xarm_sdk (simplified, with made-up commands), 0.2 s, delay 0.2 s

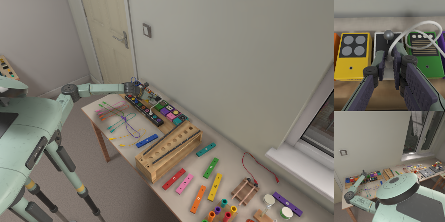R 794 -457 84, 50 -51 -70, -71 -70 0, 12. Base. Camera -392 -653 1108, 71 5 -70, 7 -100 -1
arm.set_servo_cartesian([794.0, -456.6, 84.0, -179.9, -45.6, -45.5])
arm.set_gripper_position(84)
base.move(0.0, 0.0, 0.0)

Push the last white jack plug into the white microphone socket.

arm.set_servo_cartesian([791.9, -454.3, 69.8, -179.9, -43.9, -45.1])
arm.set_gripper_position(51)
base.move(-0.1, -0.2, 0.0)
